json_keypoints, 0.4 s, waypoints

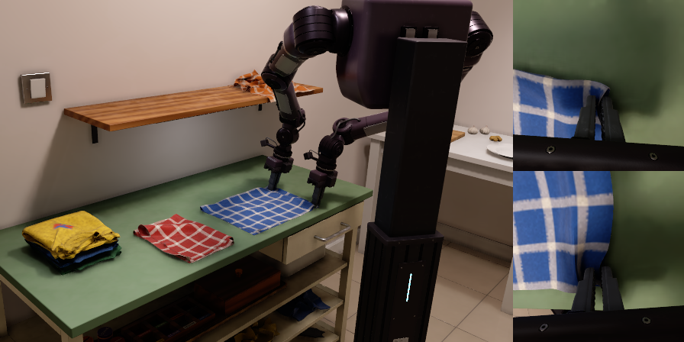R 377 55 795, 4 17 -98, 56 -82 -12, 8. L 548 168 796, 9 20 -97, 56 -82 -12, 6. Base. Camera -1200 697 1492, 91 -24 -33, -24 -97 4
{"right": {"points": [372.9, 35.2, 913.3, 369.7, 66.9, 796.7, 385.1, 44.1, 793.4]}, "left": {"points": [536.6, 143.1, 912.7, 555.0, 156.8, 794.2, 540.2, 178.4, 797.3]}, "base": [0.0, 0.0, 0.000]}

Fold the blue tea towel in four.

{"right": {"points": [373.3, 35.9, 912.6, 371.3, 65.6, 795.8, 384.0, 46.9, 793.0]}, "left": {"points": [536.4, 144.7, 911.3, 553.3, 160.5, 793.1, 541.2, 178.1, 795.7]}, "base": [0.1, -0.2, 0.000]}
